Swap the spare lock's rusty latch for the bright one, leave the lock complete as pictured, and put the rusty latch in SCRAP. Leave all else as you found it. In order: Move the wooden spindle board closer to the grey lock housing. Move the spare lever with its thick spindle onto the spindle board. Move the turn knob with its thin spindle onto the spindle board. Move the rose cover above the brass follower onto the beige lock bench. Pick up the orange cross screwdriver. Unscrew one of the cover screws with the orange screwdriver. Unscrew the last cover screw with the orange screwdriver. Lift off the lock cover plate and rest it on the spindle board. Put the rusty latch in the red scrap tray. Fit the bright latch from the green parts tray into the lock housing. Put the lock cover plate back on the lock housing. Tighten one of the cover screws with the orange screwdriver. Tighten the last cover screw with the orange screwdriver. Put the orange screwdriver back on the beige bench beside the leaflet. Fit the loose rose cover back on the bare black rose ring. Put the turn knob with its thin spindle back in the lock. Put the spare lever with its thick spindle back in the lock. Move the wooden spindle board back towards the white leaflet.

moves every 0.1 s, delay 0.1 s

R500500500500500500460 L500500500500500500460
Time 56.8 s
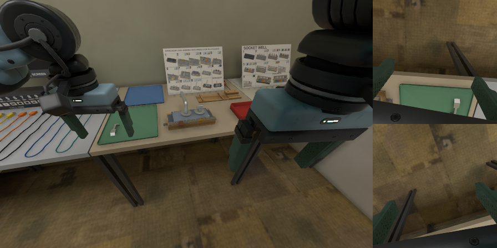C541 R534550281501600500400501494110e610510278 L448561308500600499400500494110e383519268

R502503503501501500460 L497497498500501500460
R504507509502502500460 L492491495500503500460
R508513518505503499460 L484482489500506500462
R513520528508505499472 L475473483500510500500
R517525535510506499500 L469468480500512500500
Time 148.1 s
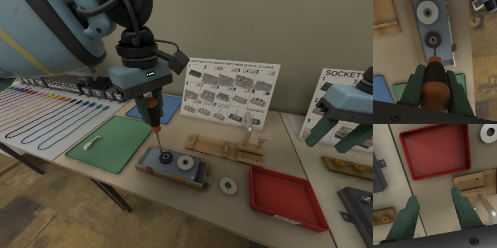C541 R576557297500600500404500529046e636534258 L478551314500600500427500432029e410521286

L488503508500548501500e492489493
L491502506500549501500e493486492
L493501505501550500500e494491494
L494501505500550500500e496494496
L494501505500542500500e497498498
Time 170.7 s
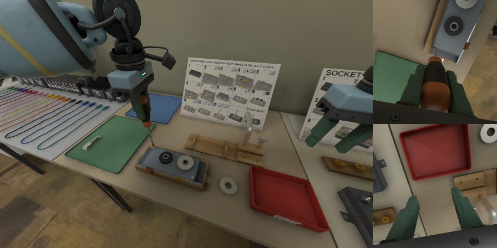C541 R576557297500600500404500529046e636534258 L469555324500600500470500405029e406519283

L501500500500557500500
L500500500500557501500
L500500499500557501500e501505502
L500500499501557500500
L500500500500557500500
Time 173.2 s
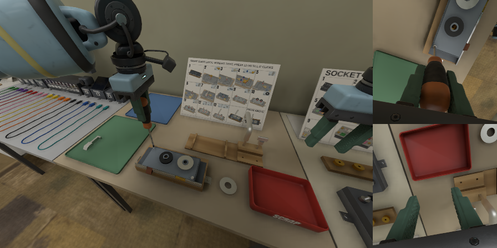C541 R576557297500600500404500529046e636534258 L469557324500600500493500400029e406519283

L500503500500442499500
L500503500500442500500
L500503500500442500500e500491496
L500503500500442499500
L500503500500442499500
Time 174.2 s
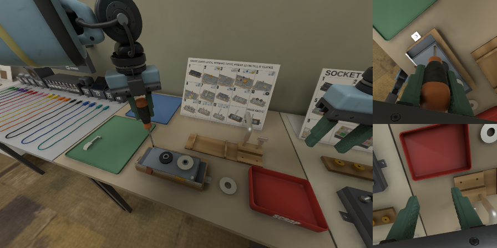C541 R576557297500600500404500529046e636534258 L469557323500600500588500548029e407508279

L500503500500486500500
hold
hold
L500499501
L500495501500503500500
L500494500500521500500e500499499
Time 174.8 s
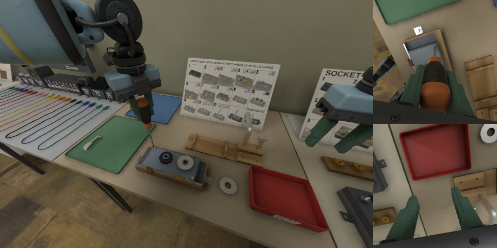C541 R576557297500600500404500529046e636534258 L469557323500600500575500566029e407507278

L500497499500541500500e499504502
L500499500500550501500
L500500501501552501500
L500501501500552500500
L500500500500552500500
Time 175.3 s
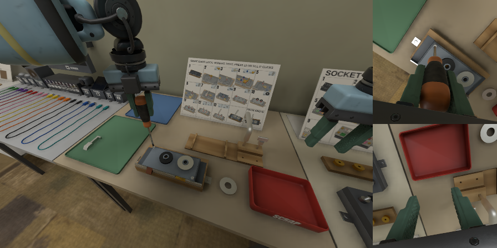C541 R576557297500600500404500529046e636534258 L469555323500600500600500501029e407510279

L499500500500552500500e499507503
L500500500500552500500
L500500500500552501500
L500500500501552501500
L500500500500552500500
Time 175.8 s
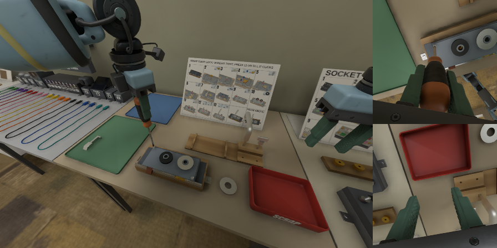C541 R576557297500600500404500529046e636534258 L469555324500600500557500418029e406515282

L500500500500552500500
L500500500500552500500e500505502
L500500500500552501500
L500499500500552501500e502503502
L501500500500549500500e501496499
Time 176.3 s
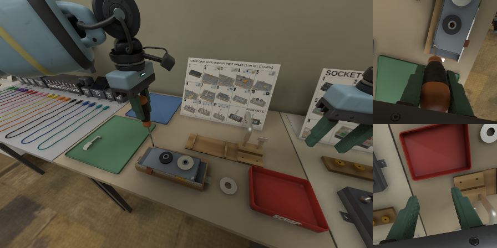C541 R576557297500600500404500529046e636534258 L469555324500600500463500407029e406519283

L501502500500531500500
L500504500
L500506500
L500505500500496500500
L500503500500477500500
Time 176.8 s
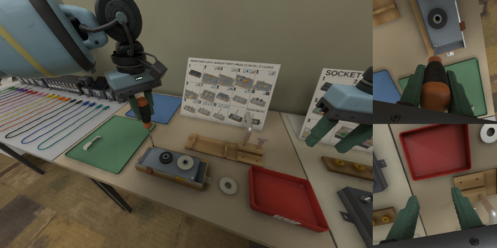C541 R576557297500600500404500529046e636534258 L469556324500600500425500434029e406519283

L500503501500457499500
L500503501500447499500e499491496
L500503500500444499500
L500503500500444499500
L500503501500444499500
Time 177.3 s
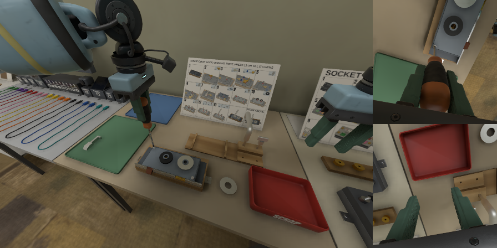C541 R576557297500600500404500529046e636534258 L469556324500600500489500401029e406515282

L500503501500445499500e500491496
L500503500500446500500
L500503500500445500500
L500503500500445500500
L500503500500444500500
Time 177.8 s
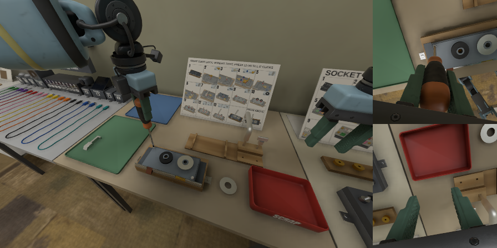C541 R576557297500600500404500529046e636534258 L469556324500600500578500438029e406511280

L500503500500444500500
L500503500500444499500
L500503500500444499500
L500503500500444500500
L501503500500444500500e505487494
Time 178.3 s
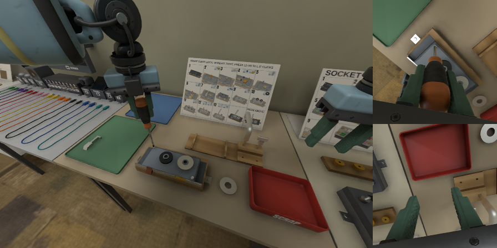C541 R576557297500600500404500529046e636534258 L469556323500600500593499536029e407507278

L501503500500444500500
L500503501500444499500
L500503501500445499500
L500503501500447499500e507487494
L501503501500465500500
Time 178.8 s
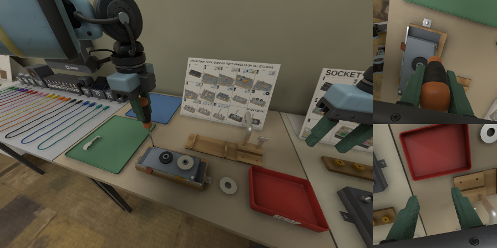C541 R576557297500600500404500529046e636534258 L469556323500600500517500598029e409500275

L501503500500486500500
hold
hold
R492502502500500500490 L500501501500501500500
R483505504 L500499501500503500500e497505503
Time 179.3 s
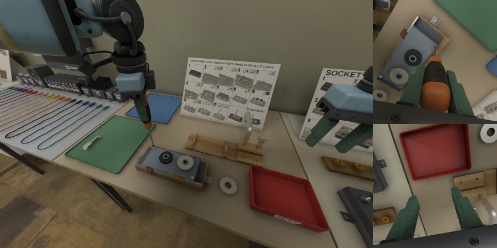C541 R576556297500600500404500529046e636534258 L469556323500600500486500599029e411497273

R469509506 L500494500e496506503
R457511508 L499490500e496504501
R451512509 L500491500
R450513509 L500493500
R450513509e467496533 L501494500
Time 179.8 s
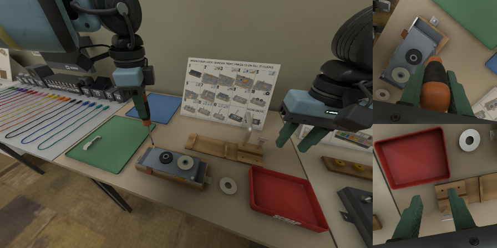C541 R558561300500600500404500529036e626532272 L469553323500600500489500599029e410499274

R450513509e463494531 L499494499500501500500
R450513510 L494494495500504500500e492503499
R449513509 L487493492500508500500e483508498
R449513509 L480493488500513500500
R449513509 L475491483500516500500
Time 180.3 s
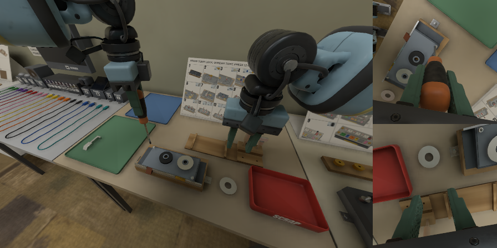C541 R531569305501600500404501529036e605531289 L467550322500600500495500600029e406500274

R450513509 L473489481500518500500e471510489
R450513509 L472489481499518500500e471514490
R450513510 L472490482499518500500
R450513510 L473489482500518500500
R451513509500500501500 L473489482500518501500
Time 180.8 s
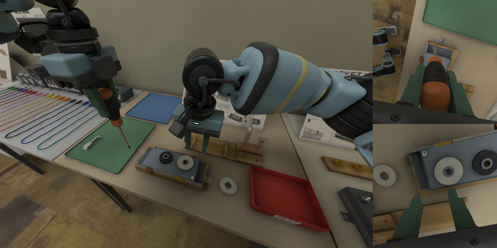C541 R503576309501600500404501529036e579532299 L452545312500600500528500596029e391505267

R454512509 L473489482500518501500
R465509507 L473490482500518500500
R477506504 L473490481500517500500
R490503502 L473489481500517500500
L473489482499518501500
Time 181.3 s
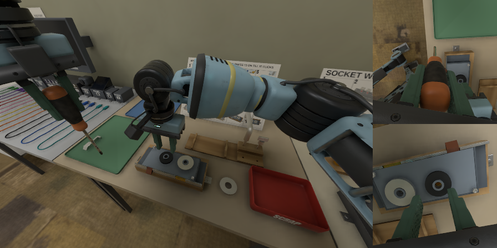C541 R482581313500600500404500529036e559535301 L438539302500600501558499581029e379509257

L473489482499518501500
L474490482500517500500
L478492485500514500500
L484494489500511501500e492502488
L492496495
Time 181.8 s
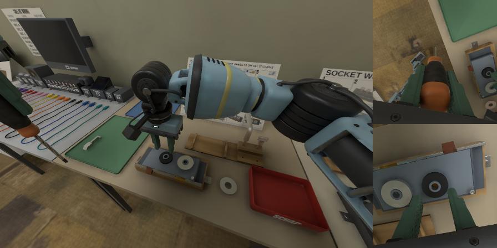C541 R481582313500600500404500529036e558535301 L424534292500600500581499559029e371513248

R500500500
hold
hold
R500506500
R500512500
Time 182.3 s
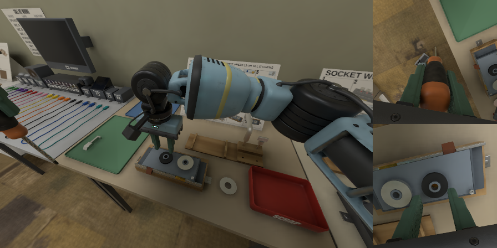C541 R481582313500600500404500529036e558535301 L421533291500600500584500555029e370513246

R500519501
R500521500
R500519500
R500513500
R500507500
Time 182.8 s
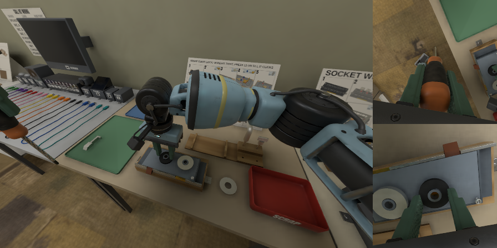C541 R481591313500600500404500529036e558540301 L421533291500600500584500555029e370513246

R500503500
R500503500500500499464
hold
R500503500500500500500
hold
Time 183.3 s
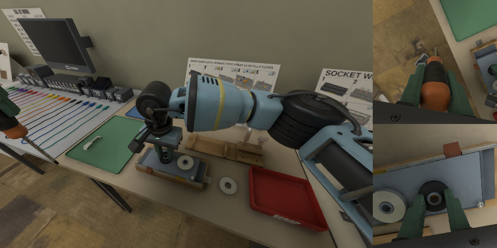C541 R481592313501600501404500529021e558541301 L421533291500600500584500555029e370513246

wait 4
R500501500
R499499500
R499498500
R499496500
R499494500e501493499
R499493500
R500495500
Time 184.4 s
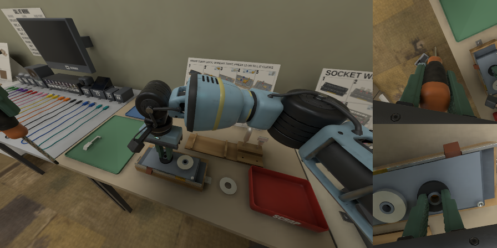C541 R481592313501600500404500529019e558540301 L421533291500600500584500555029e370513246

hold
hold
hold
R500494500
R500490500
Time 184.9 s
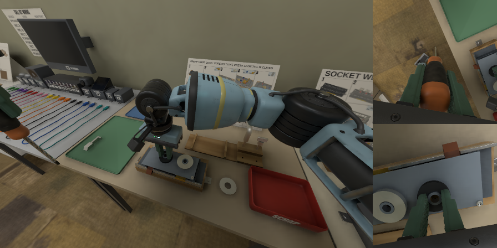C541 R481591313500600500404500529019e558540301 L421534291500600500584500555029e369513246

R501484501
R505479505500501500500
R513481515500502500500
R521487524500503500500
R528489531500504500500
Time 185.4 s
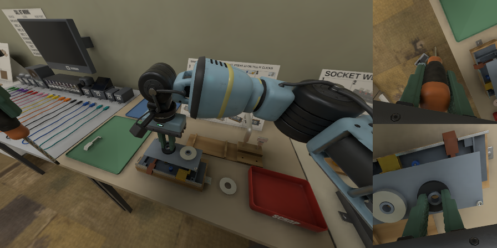C541 R485583318500600501405500531019e560536301 L421534291500600500584500555029e370513246

R532489535500505500500
R535490536500506499500
R536494533500507499500
R538504527500507500500
R539514521500508500500
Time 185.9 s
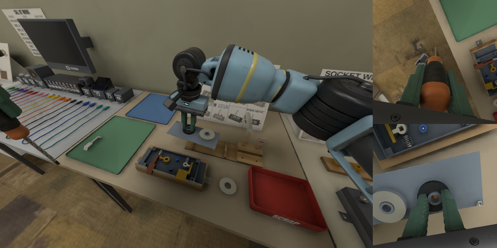C541 R503579336500600501409500541019e570534301 L421534291500600500584500555029e369513246

R536525513500508499500
R530530506500507499500
R521526502500505500500
R513516500500503500500
R506507499
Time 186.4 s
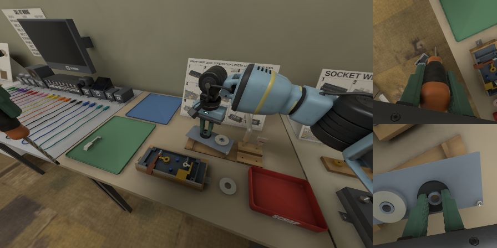C541 R518592342500600501414499551019e583541299 L421534291500600500584500555029e369513246

hold
hold
hold
R500506500
R499512501
R499514501
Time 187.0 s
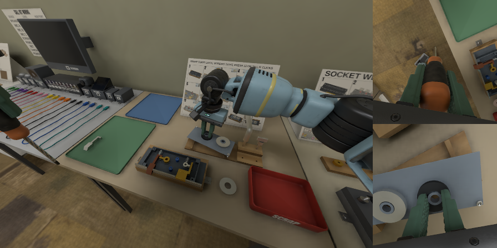C541 R519594342500600501414500552019e585543299 L421534291500600500584500555029e369513246

R500511500
R500508499
R500505499
R500502500
R500501500
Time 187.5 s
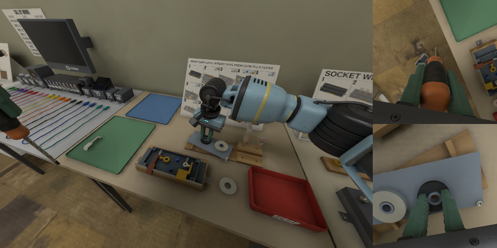C541 R519600342500600501414500552019e584546299 L421534291500600500584500555029e369513246

hold
hold
R500502500500500500513
L500500500
hold
hold
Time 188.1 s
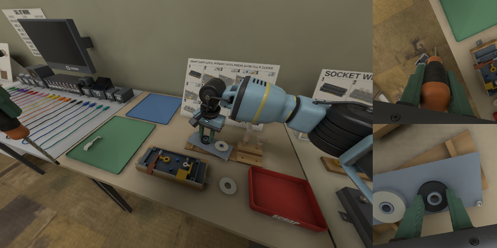C541 R519600342500600501414500552032e584546299 L421534291500600500584500555029e369513246

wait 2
R500495500
R500487499500500500492
R495479497500499501500
R489477493500498500500
R478478487500496500500e487486503
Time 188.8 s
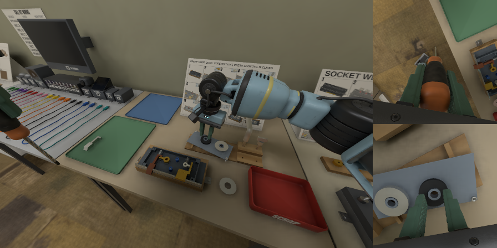C541 R518594341500600500414500551024e584544299 L421534291500600500584500555029e369513246

R469482481500495500500e481488504
R463485477500495500500e476490504
R460487476500494500500
R459493475500494500500
R459497475500494500500
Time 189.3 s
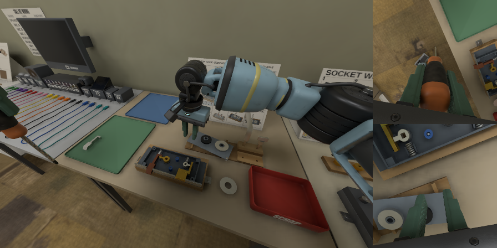C541 R500585329500600501409500542024e574537301 L421533291500600500584500555029e370513246

R459500475500494500500
R459502475499494500500
R460503476499494500500
R463504478500495500500
R473503483500496501500
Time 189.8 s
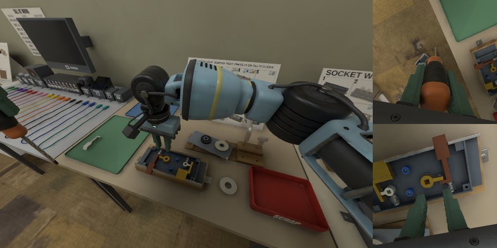C541 R478585316501600500405501532024e555536301 L421533291500600500584500555029e370513246

R483502489500497501500
R492501495
hold
hold
hold
R501505500
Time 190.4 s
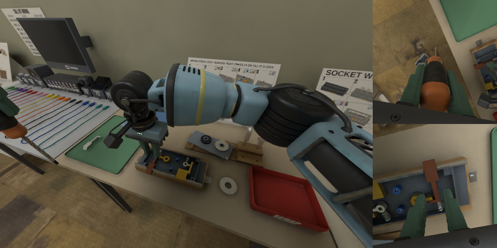C541 R471586311500600500404500529024e548537300 L421533291500600500584500555029e370513246

R501512500
R500517500
R500519501
R500517500
R500513500
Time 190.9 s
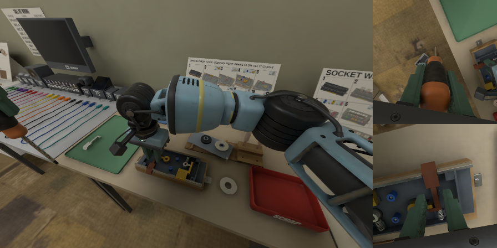C541 R471594312500600500404500529024e548540300 L421533291500600500584500555029e370513246

R500507500
hold
hold
R500500500501500500476
hold
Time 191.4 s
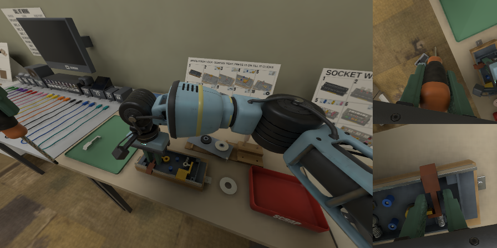C541 R471596312500600501404500529024e549542300 L421533291500600500584500555029e370513246

R500500500500500500500
hold
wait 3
R500499500
R500496500
R500493500
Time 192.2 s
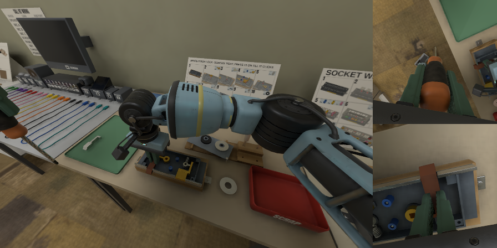C541 R471596312500600501404500529007e549542300 L421533291500600500584500555029e370513246

R500490500
R501486500
R504481499
R509479498
R522483495
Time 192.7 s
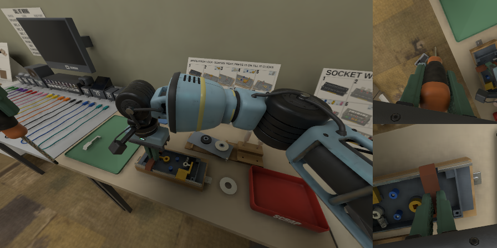C541 R472590311500600501404500529007e549539300 L421533291500600500584500555029e370513246

R536489493
R545494491e544496502
R549496489e548495499
R550498488
R550499488
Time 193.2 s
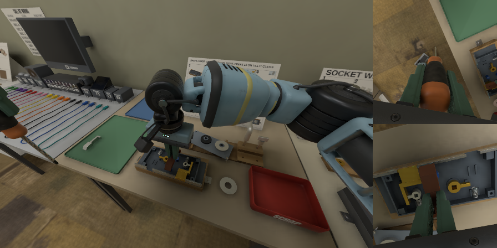C541 R491584308500600501404499529007e569536301 L421533291500600500584500555029e370513246

R550500489
R550500489
R550501489
R550501488e549501479
R550500488
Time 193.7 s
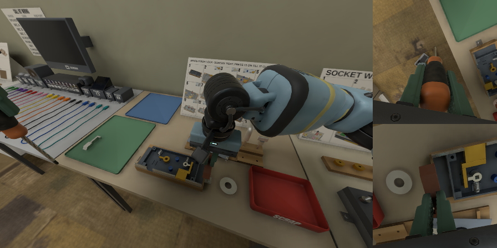C541 R518584302500600501404499529007e596537295 L421533291500600500584500555029e370513246

R550500489
R550501489
R550503489500500499500
R549505489e542504460
R548507489e538504457
